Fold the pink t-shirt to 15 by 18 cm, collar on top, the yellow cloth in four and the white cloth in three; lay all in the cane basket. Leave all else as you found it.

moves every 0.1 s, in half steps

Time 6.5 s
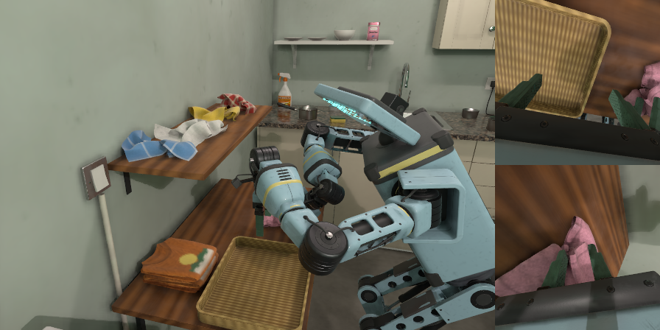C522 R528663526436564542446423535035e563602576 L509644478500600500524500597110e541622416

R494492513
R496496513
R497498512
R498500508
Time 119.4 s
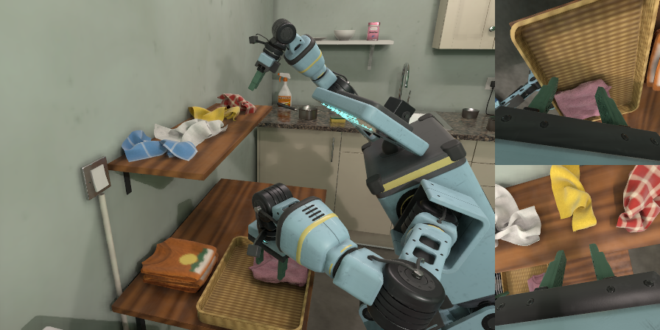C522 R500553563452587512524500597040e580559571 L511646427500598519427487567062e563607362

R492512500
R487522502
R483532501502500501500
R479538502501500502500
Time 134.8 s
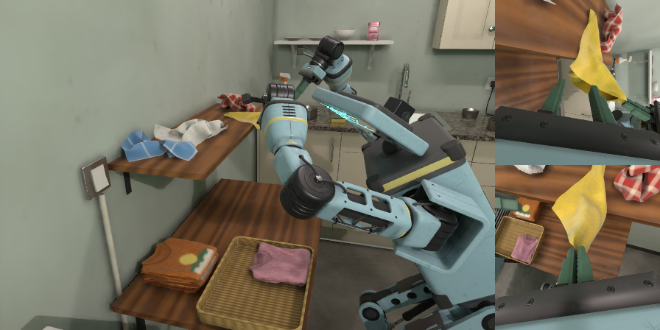C522 R539563571440579485476500597004e602579619 L511574531485548586540423550040e530588419

R504500499 L500514506523490480500
L499516510523490480500
R502500501 L500516513523488480500
R504500499 L500518515523488480500e498520487
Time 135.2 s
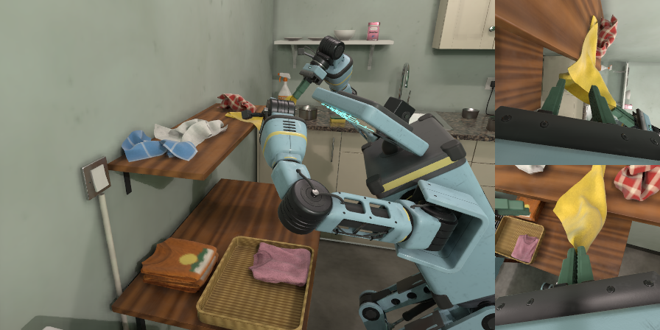C522 R539563571440579485476500597004e602579619 L511577533484535592523411538040e529595416

R504500499 L499518516522490481500
L497520518520490481500
R502500501 L498520520520490481500
R504500501 L499518518520492481500
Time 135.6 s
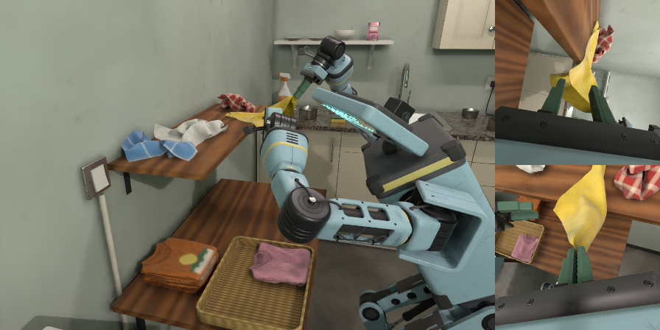C522 R540563571440579485476500597004e602579619 L511581537481523595507403525040e528599414

R504500499 L499516516517492484500
L499512512512494489500
L498506506508496494500
L499502502
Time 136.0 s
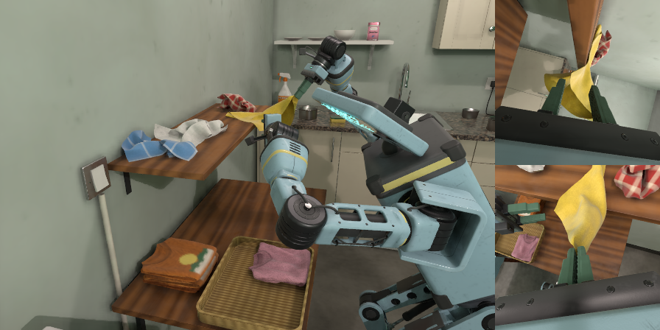C522 R541563571440579485476500597004e603579619 L510584540478515596497401515040e527604415

hold
hold
hold
L497504503
L495508509
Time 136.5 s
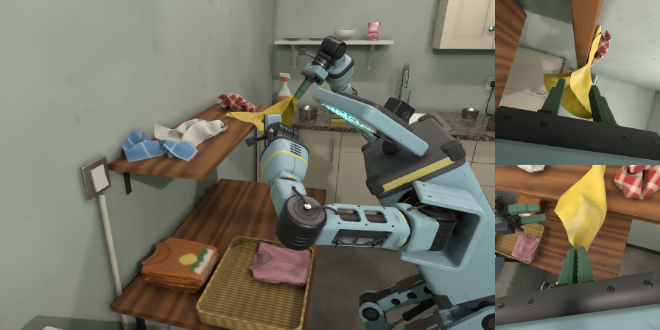C522 R541563571440579485476500597004e602579619 L510584540478515596497401515040e527604416

L491514516
L489516524e496500520
L489512530
L491506533
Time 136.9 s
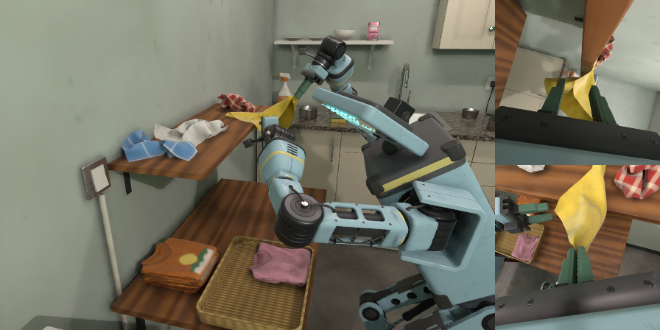C522 R540563571440579485476500597004e603579619 L508587545478515596497401515040e526604420

L492504533
L492502533
L495502526
L497502516
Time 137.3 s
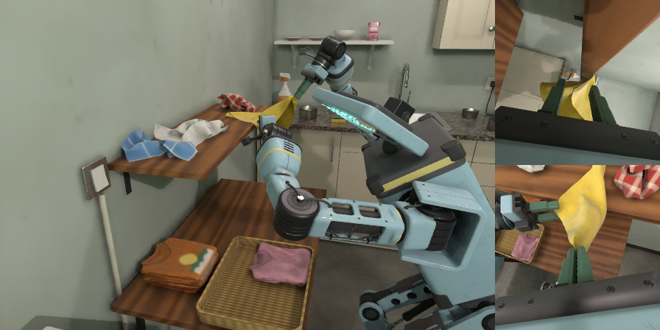C522 R540563571440579485476500597004e603579619 L507588552478515596497401515040e525605427

L498500506
hold
hold
L500500500500500500460
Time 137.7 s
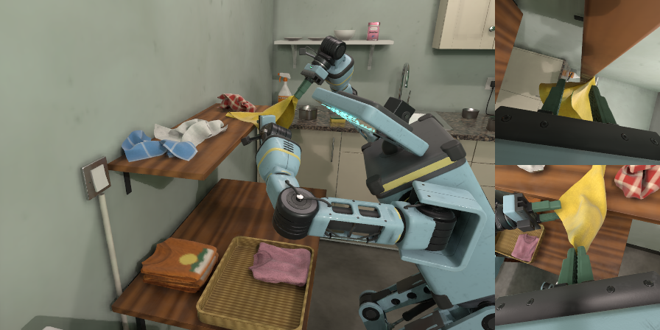C522 R540563571440579485476500597004e603579619 L507588553478515596497401515037e525605427

hold
hold
hold
hold
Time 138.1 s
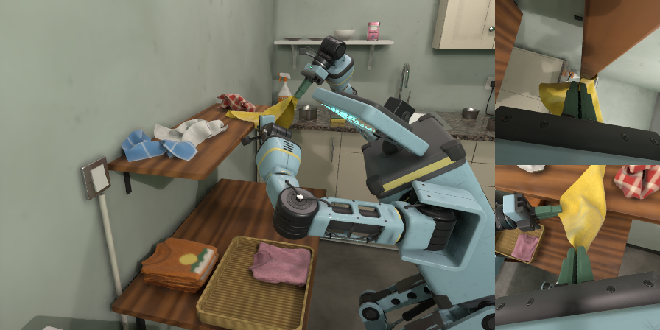C522 R540563571440579485476500597004e603579619 L507588553478515596497401515002e525605427

hold
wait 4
R502500501500498500500 L503494497499500496500
R503500503500494500500 L507488490498500493500
R507502504499490502500 L516480482497496489500
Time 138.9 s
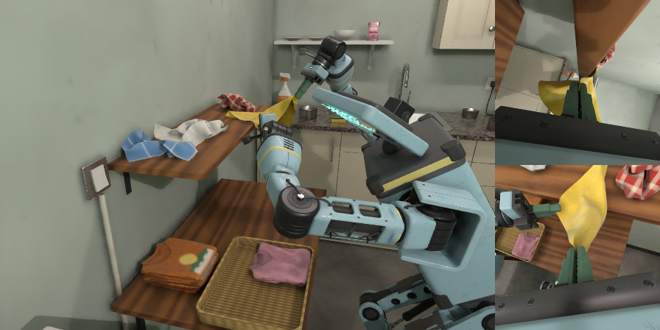C522 R541563571441579484473500596004e603579619 L508586551478517596493401516002e525604427

R509502505499484504500 L520474475495494482500
R510504507499480504500 L524470467493494475500e509464478
R511506505499478504500 L527474466491494472500
R508508502499476502500 L528484467491494472500
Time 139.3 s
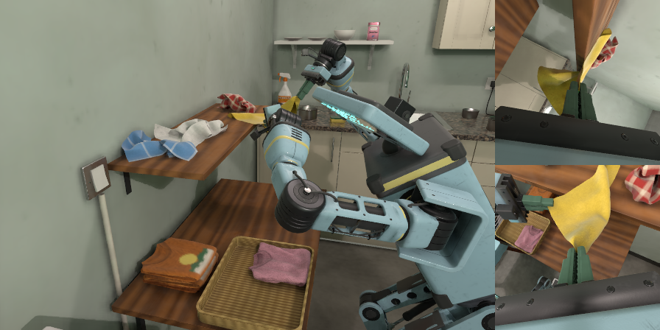C522 R543564572441577474459500591004e605583622 L513580544477526594474405520002e527597423

R504510501498476501500 L525496470491494472500
R500514500498476501500 L523500471489494472500
R500518500499476502500 L522500473489494472500
R500522500499476502500 L522502473489494472500
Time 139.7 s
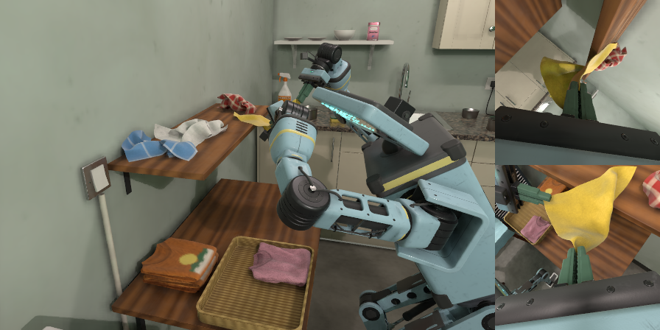C522 R543568572446576463443500582004e605588625 L518580538479537590454415525002e528594419

R498526499498476501500e509526513 L522504475489494472500
R498528499498476501500 L521502477489496474500e507484492
R501530498499476502500 L521502479489496474500e507484492
R501530498499476502500 L518504480489494472500e505486497
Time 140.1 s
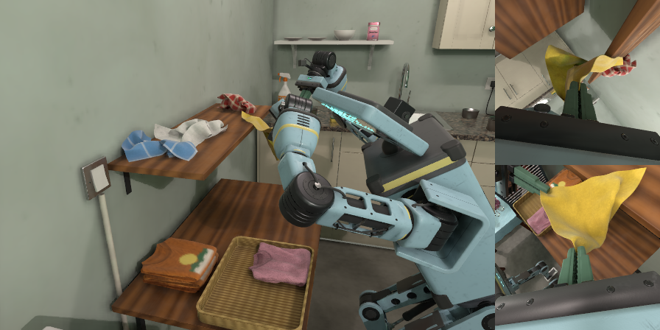C522 R543574572453575453429500571004e606593627 L523581533485548586437428529002e530590417

R499532498499476502500 L516506482489494472500e504488499
R499534498501476502500 L515514484487494473500
R501538498501476502500 L513524483484494475500
R501542498501478502500 L515532486484496475500
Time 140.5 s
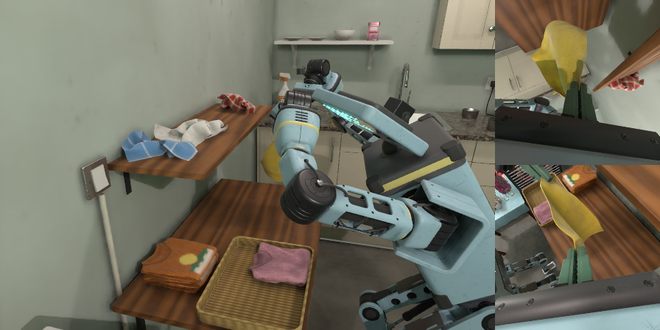C522 R543582571460574446418498557004e606599629 L526584529492559580423445532002e530589417

R500544500503478503500 L515538486484496475500
R500546500503476505500 L514542487484494475500
R501548498501476504500 L514544489486494475500
R503550497503480503500 L517546490486494475500
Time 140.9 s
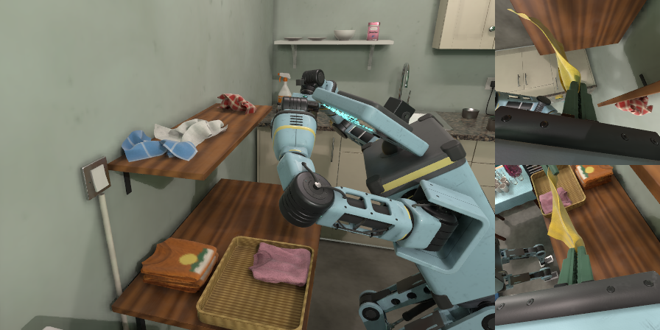C522 R543593571468574441410494542003e608606630 L529594526501568573413465534002e530590417

R504552499503486503500e518522509 L519548491485496479500
R509554498503490503500e528522512 L519550491484496483500
R513556498503492503500e530524513 L521550494484496485500
R516552496506494502500e528520510 L520548495486496485500e499502504
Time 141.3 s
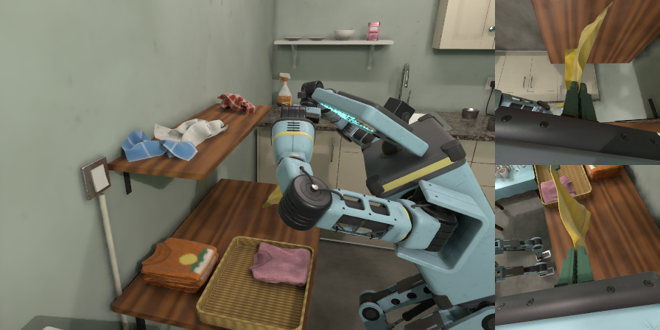C522 R546605570470575441407491535003e613611633 L534605524508576565408480534002e529593418

R516546496504496501500 L518544495487498488500
R511532497 L512530495490498491500
R507520498502498501500 L507522498
R504508499 L502510499
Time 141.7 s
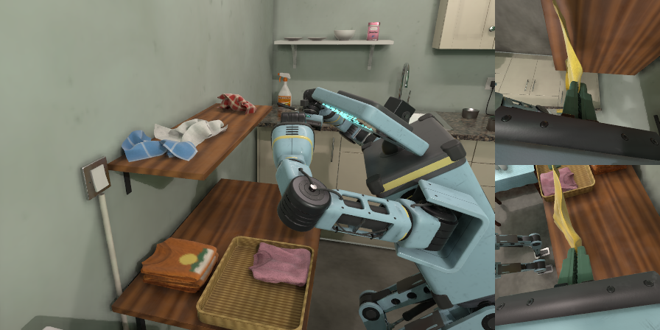C522 R548611570471576442406490533003e617614634 L536611524511579560407487534002e528593418

L501502498498500499500
R500500500 L500500500
hold
hold
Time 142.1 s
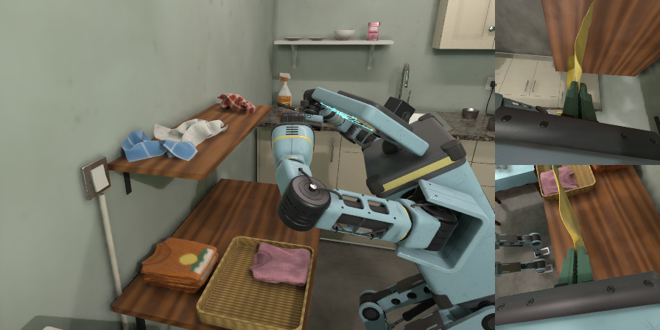C522 R548611570471576442406490533003e617614634 L536611524511579560407488534002e528593419

hold
hold
hold
hold
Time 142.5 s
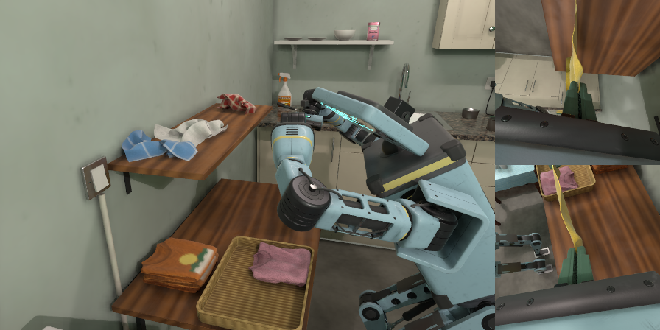C522 R548611570471576442406490533003e617614634 L536611524511579560407488534002e528594419

hold
hold
hold
hold
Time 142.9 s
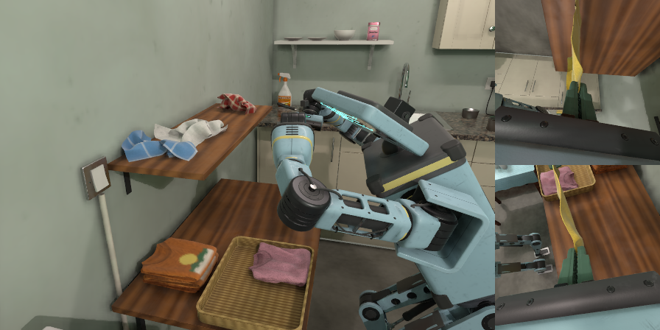C522 R548611570471576442406490533003e617614634 L536611524511579560407488534002e528594419

hold
hold
hold
hold
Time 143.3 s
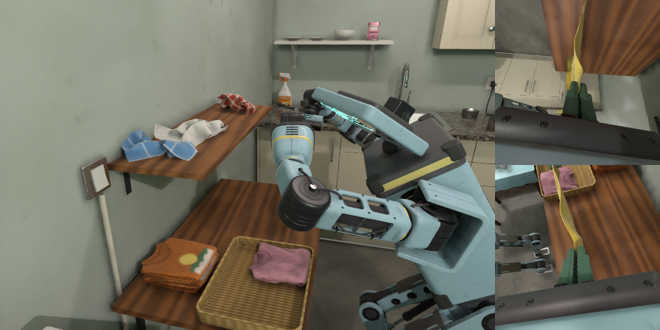C522 R548611570471576442406490533003e617614634 L536611524511579560407488534002e528593419

hold
hold
hold
hold
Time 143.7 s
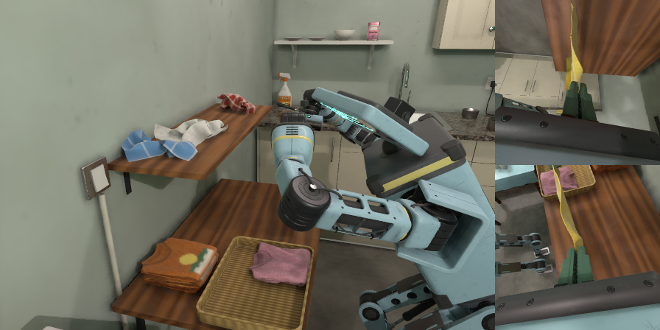C522 R548611570471576442406490533003e617614634 L536611524511579560407488534002e528593419

hold
hold
hold
hold
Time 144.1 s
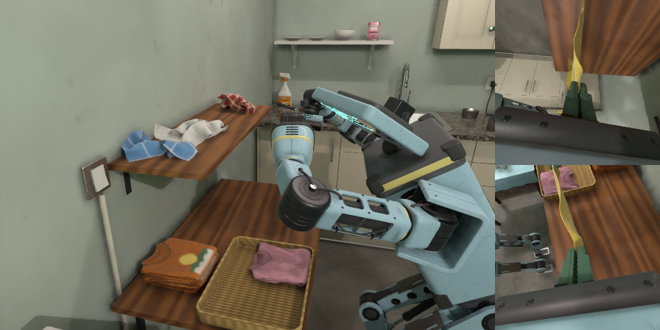C522 R548611570471576442406490533003e617614634 L536611524511579560407488534002e528593419

hold
hold
hold
hold
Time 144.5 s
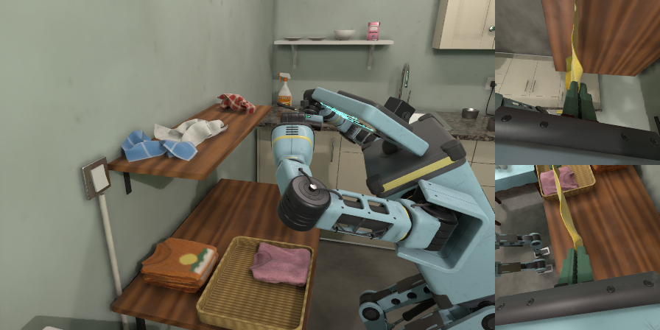C522 R548611570471576442406490533003e617614634 L536611524511579560407488534002e528593419

hold
hold
hold
hold
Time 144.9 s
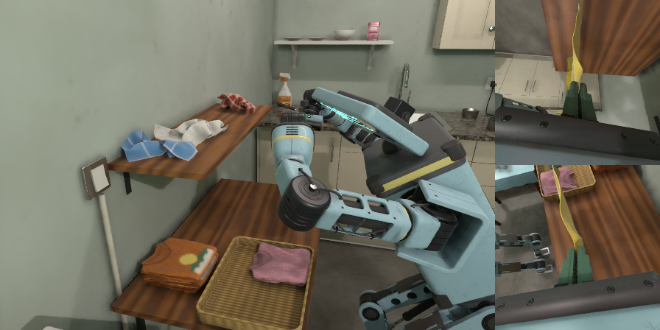C522 R548611570471576442406490533003e617614634 L536611524511579560407488534002e528593419

hold
hold
hold
hold
